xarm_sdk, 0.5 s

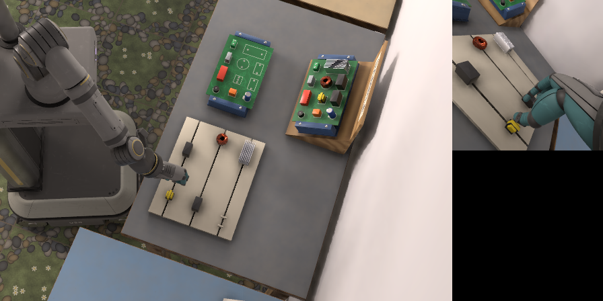R 400 -307 72, 1 0 -100, 96 -28 0, 15, tips 12 20 105, 13 58 105, 5 37 62. Base. Camera 437 -818 1687, 6 34 -94, 100 -6 4
arm.set_servo_cartesian([400.1, -306.8, 71.8, 179.8, -0.2, 73.9])
arm.set_gripper_position(155)
arm.move_thumb(12.4, 20.1, 104.5)
arm.move_index(12.8, 58.1, 105.0)
arm.move_middle(5.1, 36.8, 62.3)
base.move(0.0, 0.0, 0.0)

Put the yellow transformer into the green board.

arm.set_servo_cartesian([383.5, -332.5, 37.1, 180.2, -0.1, 67.4])
arm.set_gripper_position(153)
arm.move_thumb(12.5, 20.1, 104.6)
arm.move_index(12.7, 58.6, 105.0)
arm.move_middle(4.8, 36.2, 62.0)
base.move(0.1, 0.1, 0.0)
